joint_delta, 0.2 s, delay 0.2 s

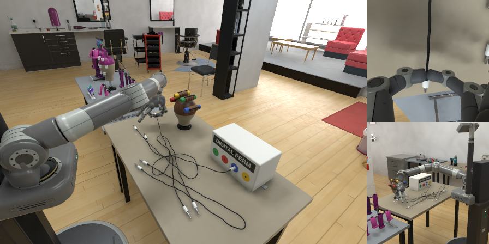R joints -12 76 67 60 -82 82 -139, 598 509 59, -5 19 -98, -100 1 5, 0, tips 0 -14 158, 30 114 165, 0 8 160, -30 116 164. Torso joints 710. Camera 346 -621 724, 32 79 -52, 93 -36 3

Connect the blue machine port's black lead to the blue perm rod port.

R631413538738453415812500t500502499i500500500m500496497r500497502
